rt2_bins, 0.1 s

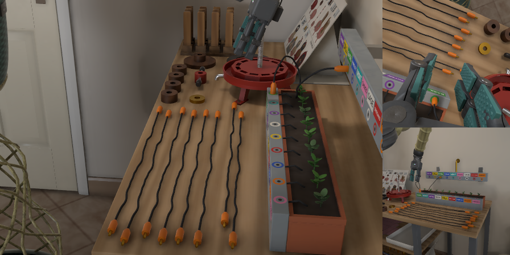R 793 -2 217, -35 6 -93, 15 99 1, 42. Base. Camera 494 -1295 642, 11 89 -45, 99 -12 0

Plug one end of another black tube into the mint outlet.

0 129 128 128 128 121 154 159 128 128 128
